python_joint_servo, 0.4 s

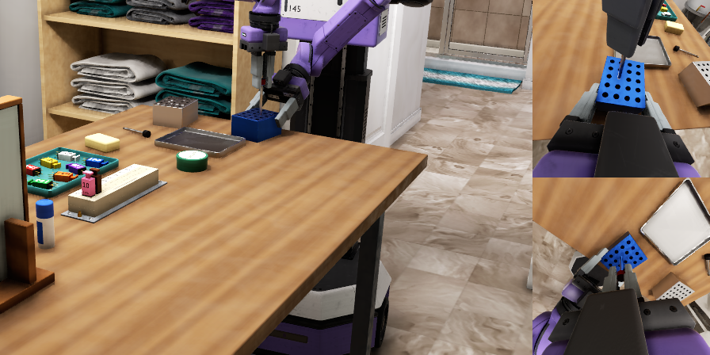R joints 89 14 94 75 50 115 158, 548 -10 126, 0 0 -100, 70 -72 0, 15. L joints 110 9 42 116 -142 -72 151, 516 -9 38, 81 -25 -53, -30 -95 0, 75. Torso joints 703. Camera 2225 525 524, -90 -28 -33, -31 95 5
right.servo_j([1.548, 0.240, 1.648, 1.302, 0.865, 2.003, 2.765])
right.gripper.move(0.015)
left.servo_j([1.913, 0.156, 0.740, 2.024, -2.486, -1.259, 2.630])
left.gripper.move(0.075)
torso.move(0.703)

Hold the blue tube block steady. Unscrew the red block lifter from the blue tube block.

right.servo_j([1.597, 0.241, 1.580, 1.303, 0.958, 1.940, 2.183])
right.gripper.move(0.000)
left.servo_j([1.914, 0.156, 0.739, 2.024, -2.488, -1.257, 2.628])
left.gripper.move(0.065)
